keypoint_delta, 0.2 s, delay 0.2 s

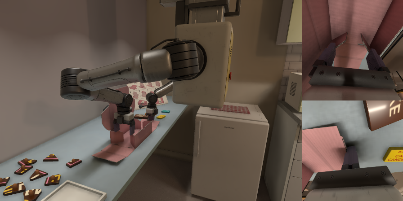R 5 474 1264, 0 100 1, 40 -1 92, 0. L -145 401 912, -1 100 0, 92 1 -39, 85. Base. Camera 1347, 0 24 97, 100 0 0

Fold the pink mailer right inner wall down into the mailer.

R491449476481494457493503484 L501510499507499498498500501
